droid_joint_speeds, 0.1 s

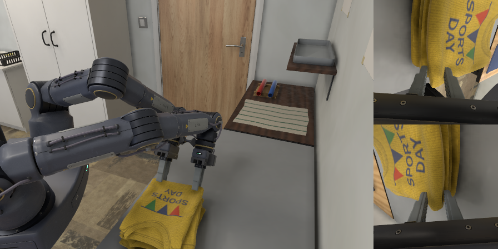R joints -17 92 29 34 -65 108 -110, 541 -28 94, -28 -55 -78, 36 70 -62, 28. L joints -43 82 -65 95 -99 -86 108, 428 29 95, -29 -55 -78, -36 -70 62, 28. Torso joints 559. Base. Camera 423 -677 693, 11 87 -48, 99 -13 -1

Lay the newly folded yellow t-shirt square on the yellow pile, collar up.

[-0.04, -0.15, 0.10, 0.02, 0.08, -0.12, 0.02, 0.75, -0.15, -0.12, -0.23, 0.05, -0.17, 0.08, 0.09, 0.74, 0.000, 0.000, 0.000, 0.00]
